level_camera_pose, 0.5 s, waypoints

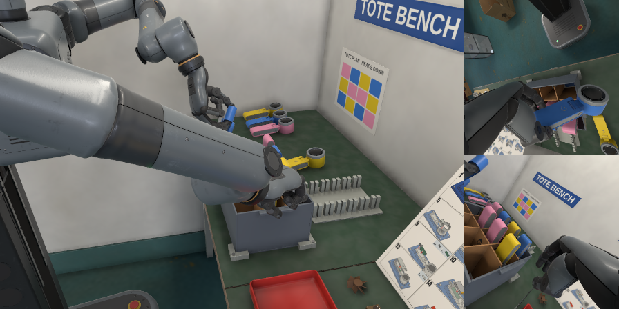R 100 439 552, 27 94 22, 74 -35 58, 18, tips 17 29 123, 25 64 124, 6 64 124, -13 41 66. L -19 356 820, 78 58 25, 30 -69 66, 34, tips 16 -21 124, 26 -72 125, 6 -71 124, -13 -42 57. Base. Camera 1403, 0 50 87, 100 1 0
R525610388527594522574465558018t500500500i500500500m500500500r500500500 L495589455578558525530431566034t500500500i500500500m500500500r500500500 B500500500

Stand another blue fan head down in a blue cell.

R525610388527594522574466558018r500500499 L500581429587544523487474596019t503467489i499518495m500514496
